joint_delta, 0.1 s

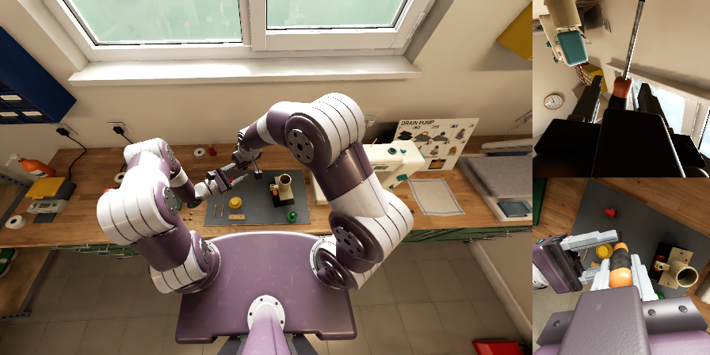R joints -36 14 29 96 1 22 0, 424 78 306, 26 20 -94, 57 -82 -2, 29. L joints 20 25 70 86 -74 -86 159, 429 99 257, 60 -80 -8, 77 54 34, 54. Torso joints 888. Base. Camera 11 0 889, 52 -1 -86, -2 -100 0

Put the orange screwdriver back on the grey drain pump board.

R499499500500500500501472 L466507495493536501504500 B500500500
